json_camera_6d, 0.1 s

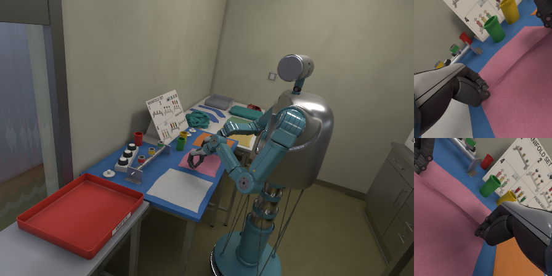R 2 91 1519, -18 89 42, -92 -30 25, 0, tips 10 48 119, 20 39 121, 4 63 123. L -67 158 1344, -18 89 42, 92 30 -25, 0, tips 18 -45 121, 22 -60 125, 5 -55 125. Base. Camera 724, 17 -89 -41
{"right": {"position": [0.002, 0.091, 1.519], "rotation": [-0.346, 0.340, -0.874, -0.922, -0.298, 0.249], "gripper": 0.000, "thumb": [0.010, 0.048, 0.119], "index": [0.020, 0.039, 0.121], "middle": [0.004, 0.063, 0.123]}, "left": {"position": [-0.067, 0.158, 1.344], "rotation": [0.346, -0.341, 0.874, 0.922, 0.298, -0.248], "gripper": 0.000, "thumb": [0.018, -0.045, 0.121], "index": [0.022, -0.060, 0.125], "middle": [0.005, -0.055, 0.125]}, "base": [0.000, 0.000, 0.000]}

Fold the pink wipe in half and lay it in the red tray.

{"right": {"position": [0.002, 0.092, 1.520], "rotation": [-0.346, 0.340, -0.874, -0.922, -0.296, 0.250], "gripper": 0.000, "thumb": [0.018, 0.063, 0.112], "index": [0.018, 0.026, 0.113], "middle": [0.005, 0.057, 0.121]}, "left": {"position": [-0.067, 0.161, 1.345], "rotation": [0.346, -0.340, 0.874, 0.922, 0.294, -0.251], "gripper": 0.000, "thumb": [0.019, -0.066, 0.110], "index": [0.020, -0.040, 0.117], "middle": [0.005, -0.046, 0.120]}, "base": [0.000, 0.000, 0.000]}
